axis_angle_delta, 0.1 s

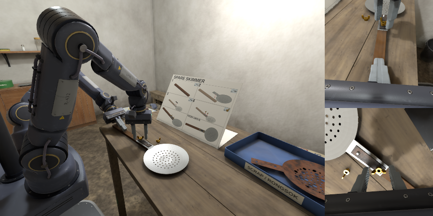R 386 -244 40, 0 0 -100, -66 75 0, 41. L 395 -103 28, -1 -84 -55, -100 2 0, 0. Base. Camera 10 -726 400, 69 63 -35, 66 -75 -3

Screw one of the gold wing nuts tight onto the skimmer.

right position: -0.3 -0.2 0.0
left position: 0.0 0.1 -1.2; rotation: 0.97 0.20 0.13 1.7
base: 0.0 0.0 0.0
